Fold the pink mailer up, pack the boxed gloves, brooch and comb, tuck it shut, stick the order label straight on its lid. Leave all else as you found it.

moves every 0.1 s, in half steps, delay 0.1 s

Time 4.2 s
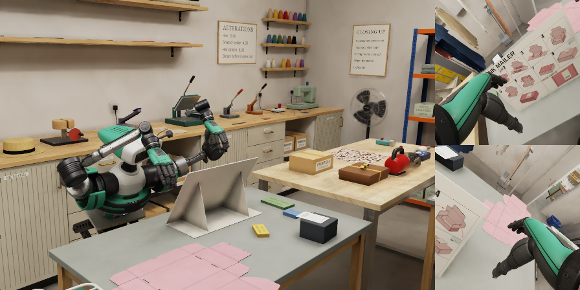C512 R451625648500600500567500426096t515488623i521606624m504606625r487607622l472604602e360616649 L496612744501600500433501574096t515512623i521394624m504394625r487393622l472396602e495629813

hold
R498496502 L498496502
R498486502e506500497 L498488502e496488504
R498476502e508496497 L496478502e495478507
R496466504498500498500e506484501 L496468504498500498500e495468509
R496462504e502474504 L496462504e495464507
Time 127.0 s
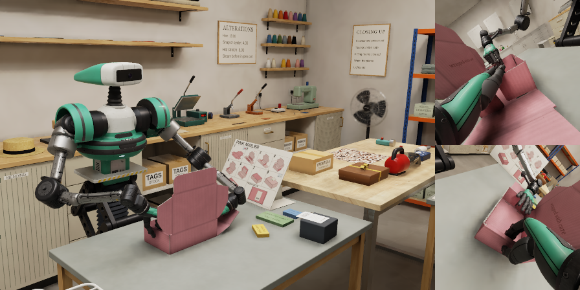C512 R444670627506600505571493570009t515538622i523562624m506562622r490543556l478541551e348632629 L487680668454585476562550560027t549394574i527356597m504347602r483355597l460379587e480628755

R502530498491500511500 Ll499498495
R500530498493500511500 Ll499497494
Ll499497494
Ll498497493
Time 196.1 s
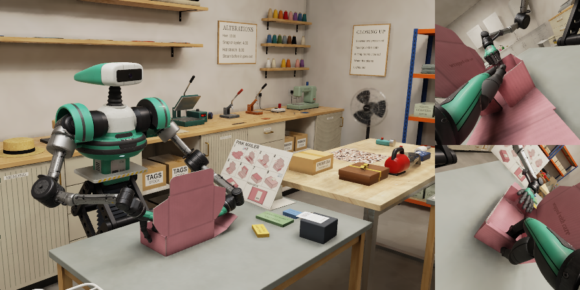C512 R442673623509600503571491570006t515534623i523555624m506555624r490544555l478541551e345631628 L485681665455586475563550560029t551395574i527356597m504346602r483356597l460378587e477631752

R498510496t500499500i500501500m500501500r500500501 L496486502
R498502496t500499500i500502500m500502500r500500501 L498464500t499499500l500499499
R498490496t500498500i500503500m500502500r500500501 L504446502t502500500
R498474498t500498500i500503500m500503500r500500499 L516438517503498494500t504501500l501499499
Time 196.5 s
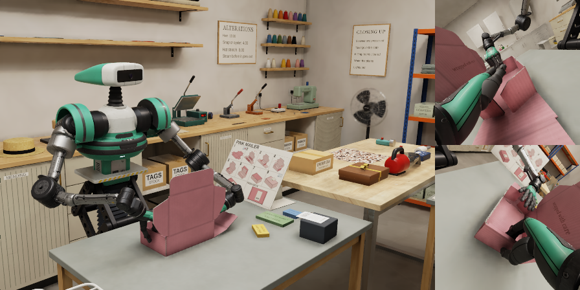C512 R442672623507600504572492569009t515532624i523556624m506556624r490544555l478541551e345631627 L484676665454586476562550561028t551395574i527356597m504346602r483356597l459378586e477631755

R502460500500500502500t500496500i500507500m500507500r500499501l500500501 L529436533507498485500
R502456502498500502500i501507501m500507501r500498504 L543440548508498479500
R502456504498500502500m500506501r500498507l501498505 L549446556510498477500e529458556
R502458502t500499501i501503501r500499504l501499503 L551448558510496475500
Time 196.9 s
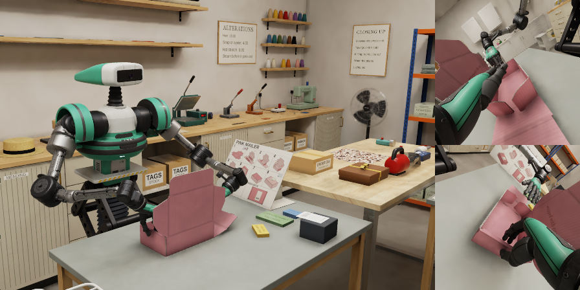C512 R442665623506600504572493569020t515528624i523564625m506564624r490542558l478541552e345629626 L491663673465592480566539564029t555396574i527356597m504346602r483356597l460377585e481627764

R500458502498500502500l501498504 L551448558510498475500
R500458502i500501500r500500502l501498503 L551448558510498477500
R502462502498500502500l501499503 L547454552510498479500
R502478502r500500502 L529472532507498485500
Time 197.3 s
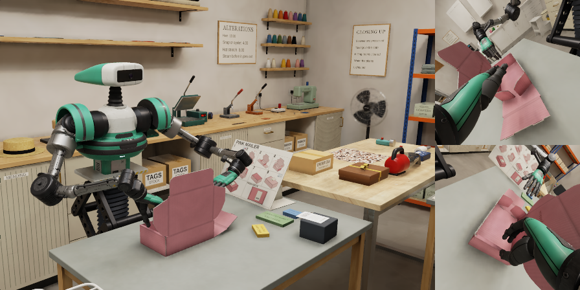C512 R442656623505600503572494569023t515527625i524566626m506566625r490541562l479538557e346627623 L503653685483598486570522568030t555396574i527356597m504346602r483356597l460377585e486617775

R500492500r500500502
Rr500500502l500500501 L500500502
hold
Rr500499501
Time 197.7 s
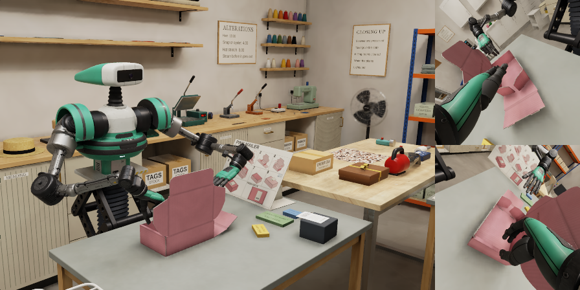C512 R442654623505600503572495569023t515528625i524566626m506566625r490541565l479538559e347626623 L505650688487598488571517568030t555396574i527356597m504346602r483356597l460377585e487614778

Rr500499501l500501501
R498500502
hold
R498498502
hold
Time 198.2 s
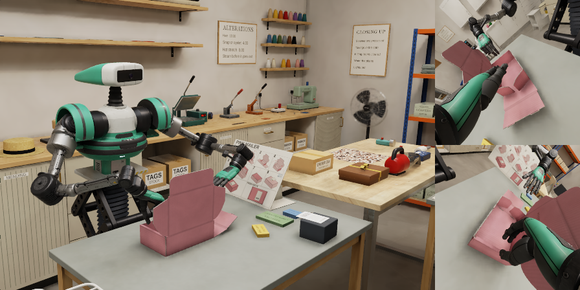C512 R442654624505600503572495569023t515528625i524566626m506566625r490540566l479539560e347626623 L505651688487598488571517568030t555396574i527356597m504346602r483356597l460377585e487614778

R500500500
hold
Lt504503502i500502503m500501501
Lt519521512i499510510m500508507r500509509l500502502
Lt520549531i498519518m501521516r502553523l503526517
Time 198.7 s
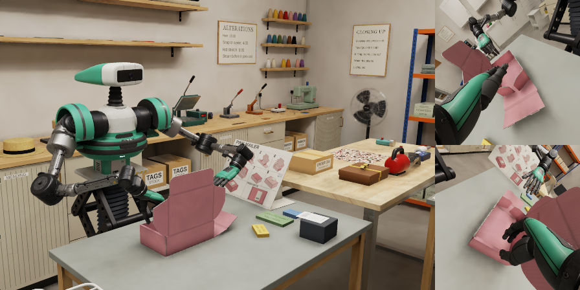C512 R442654624504600503572495569023t515528625i524566626m506566625r490540566l479539560e347626623 L505651688487598488571517568031t558398576i527358599m504347603r483356598l460377585e487614778

Lt497576543i498527520m502532518r506593501l512566512
Lt453588537i498526516m502530514r507586460l517576480
Lt441569519i499517509m501521508r504546451l512551458
Lt459536502i499507503m500514503l509515465
